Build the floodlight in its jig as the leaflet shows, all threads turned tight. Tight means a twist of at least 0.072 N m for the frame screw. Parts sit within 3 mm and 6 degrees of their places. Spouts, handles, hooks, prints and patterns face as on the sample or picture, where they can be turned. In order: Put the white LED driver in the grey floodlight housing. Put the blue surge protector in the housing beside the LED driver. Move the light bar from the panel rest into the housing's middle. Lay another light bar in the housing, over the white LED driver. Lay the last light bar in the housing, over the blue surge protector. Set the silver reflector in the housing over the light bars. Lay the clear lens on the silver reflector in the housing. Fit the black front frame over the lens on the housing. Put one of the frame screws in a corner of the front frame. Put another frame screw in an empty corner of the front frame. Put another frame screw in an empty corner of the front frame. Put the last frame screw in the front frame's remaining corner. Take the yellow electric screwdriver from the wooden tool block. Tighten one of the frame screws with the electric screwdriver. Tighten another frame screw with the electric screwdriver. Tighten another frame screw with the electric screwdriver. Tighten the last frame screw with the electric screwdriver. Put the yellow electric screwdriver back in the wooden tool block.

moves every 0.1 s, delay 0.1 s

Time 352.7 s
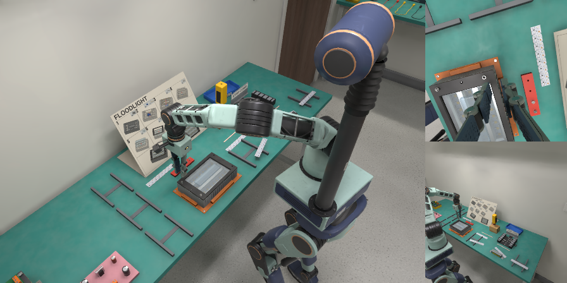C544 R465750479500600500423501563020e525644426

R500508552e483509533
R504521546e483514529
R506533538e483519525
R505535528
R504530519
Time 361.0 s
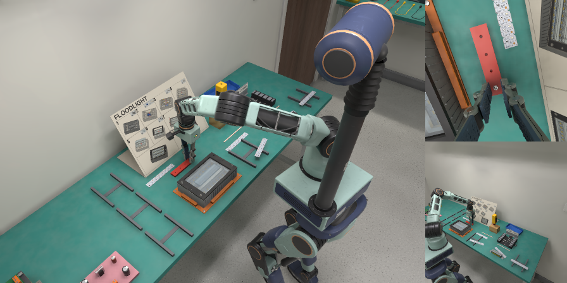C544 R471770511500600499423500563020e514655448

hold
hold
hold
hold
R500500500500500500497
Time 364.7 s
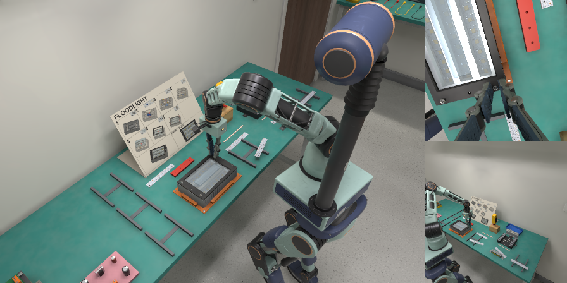C544 R498758506500600500423500563017e527635441

R500485505500500500540
R501481513500500500540
R501478523499500500537
R501473533
R502469540e499497520
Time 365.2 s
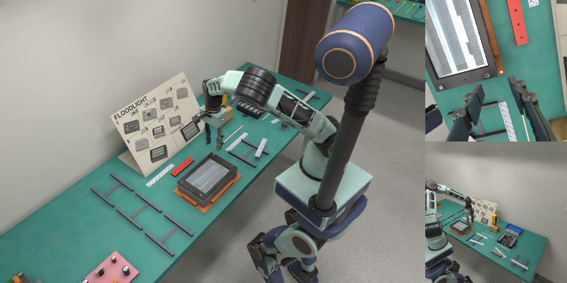C544 R498746516500600499423501563060e529632447

R503466541
R503466539
R503465540
R504465540
R504466539
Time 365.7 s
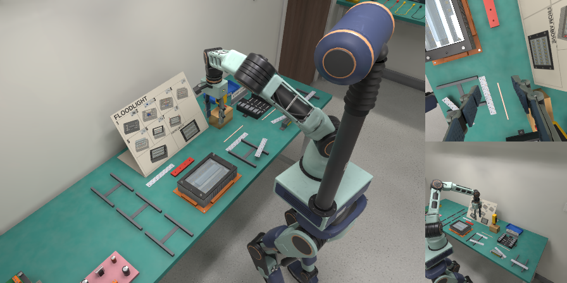C544 R500727538500600499423501563060e529630460

R504466541
R505468542e500505530
R507472543e500508533
R508476546e502510537
R510484548
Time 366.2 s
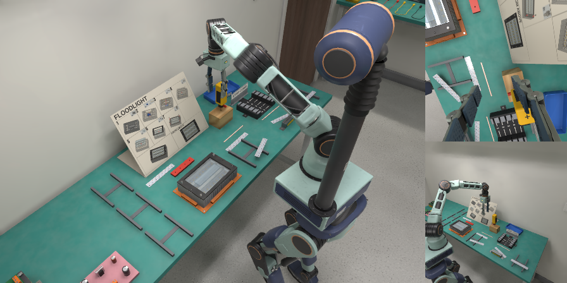C544 R503712559501600499423501563060e529632474

R511494548
R510504540501500501500
R508511529
R505510516
R502505506
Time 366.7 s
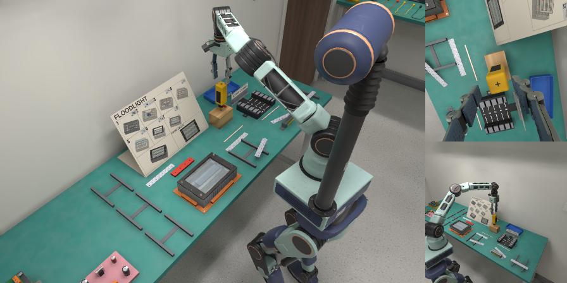C544 R508712580500600499423501564060e531640496

hold
hold
hold
R499506500501500500500
R499514499502500500500
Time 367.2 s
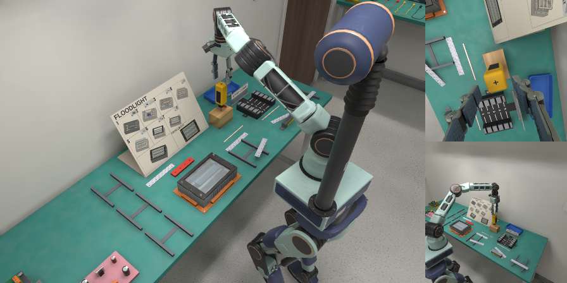C544 R508713580500600500423500564060e531640495

R499527499
R500537500e490512498
R500539500e489515500
R500535500
R500525500
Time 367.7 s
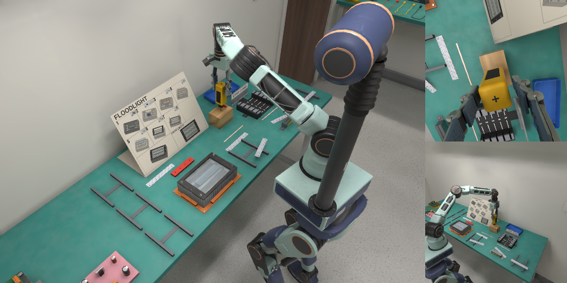C544 R507729580500600501423499563060e527645494

R500517500
R500508500
hold
hold
R500499500500500500460
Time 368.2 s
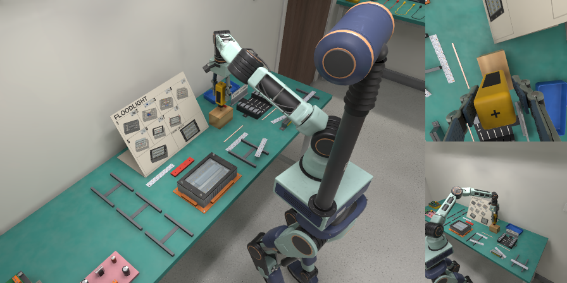C544 R507735580500600501423499564060e526647495

R500499500500500500460
R500500500500500500460
R500500500500500500460
R500500500500500500460
R500500500500500500490
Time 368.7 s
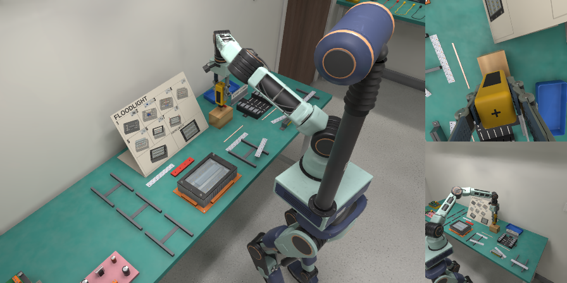C544 R507735580500600501423499564041e526647495

R500500500500500500490
R500500500500500500490
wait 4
R500491500
R500482500
R500471500
R500466500
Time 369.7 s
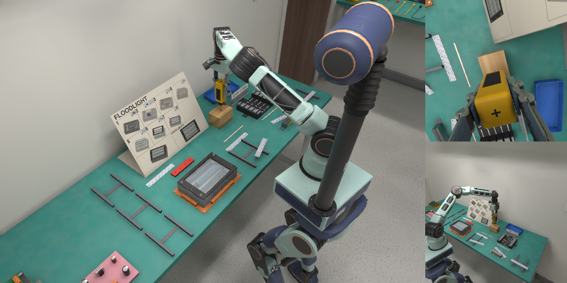C544 R507728580500600501423499564041e527645494

R500467500
R501473498
R502480490e501491489
R503486479
R504490465
